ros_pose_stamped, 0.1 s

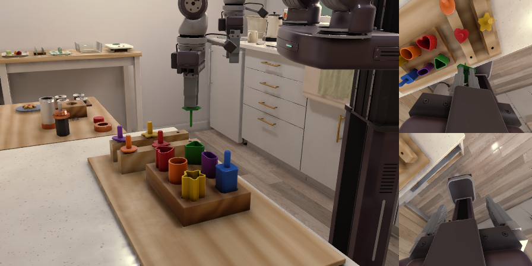R 284 -99 241, 0 0 -100, 0 -100 0, 94. L 410 201 174, 1 -1 -100, -19 -98 1, 12. Base. Camera 406 1091 397, -2 -95 -32, -100 2 1
right_pose: {position: {x: 0.2835, y: -0.0990, z: 0.2406}, orientation: {x: 1.000, y: 0.000, z: -0.001, w: 0.000}}
right_gripper: {position: 0.0940}
left_pose: {position: {x: 0.4101, y: 0.2007, z: 0.1739}, orientation: {x: 0.995, y: -0.096, z: 0.006, w: 0.003}}
left_gripper: {position: 0.0121}
base: {forward: 0.0000, left: 0.0000, turn_left: 0.000}

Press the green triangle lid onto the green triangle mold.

right_pose: {position: {x: 0.2841, y: -0.0986, z: 0.2405}, orientation: {x: 1.000, y: 0.000, z: -0.001, w: 0.001}}
left_pose: {position: {x: 0.4048, y: 0.2471, z: 0.1828}, orientation: {x: 0.985, y: -0.173, z: 0.002, w: 0.000}}
left_gripper: {position: 0.0000}
base: {forward: 0.0001, left: 0.0000, turn_left: 0.000}
